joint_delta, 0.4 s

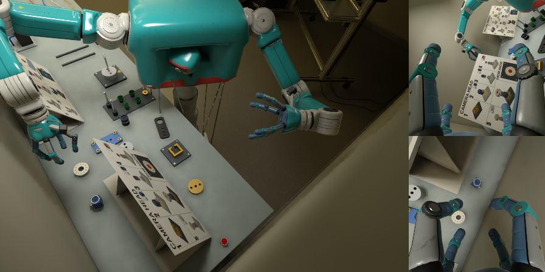R joints 59 107 -60 116 -75 59 -73, 416 -454 244, 35 15 -93, 15 -98 -10, 60, tips 0 -37 123, 37 0 123, 0 37 123, -37 0 123. L joints 46 29 -6 86 123 -89 18, 456 124 351, -28 -96 -7, -91 28 -30, 126, tips 0 73 123, 73 0 123, 0 -73 123, -73 0 123. Torso joints 509. Base. Camera 858 -170 920, -53 19 -83, 22 97 8

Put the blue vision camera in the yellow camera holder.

R674504269509491464486501t500500500i500500500m500500500r500500500 L501500500502500501502500 T499
